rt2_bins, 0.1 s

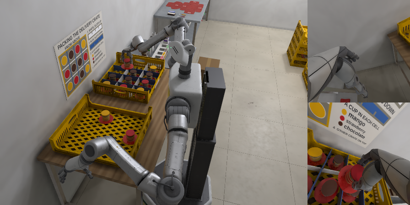R 508 -655 963, 0 1 -100, 87 -49 0, 51, tips 13 16 134, 26 83 135, 7 82 135, -11 47 60. L 506 521 1031, 0 0 -100, -99 -17 0, 104, tips 9 10 133, 25 -112 135, 6 -113 135, -11 -113 131. Base. Camera 106 1168 2032, 7 -77 -63, -99 -11 2

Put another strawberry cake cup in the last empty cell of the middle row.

0 122 110 128 129 128 118 168 128 128 128 128 128 128 128 128 128 128 128 128 128 128 128 128 128 128 0 128 128 128 128 128 128 128 128 128 128 128 128 128 128 128
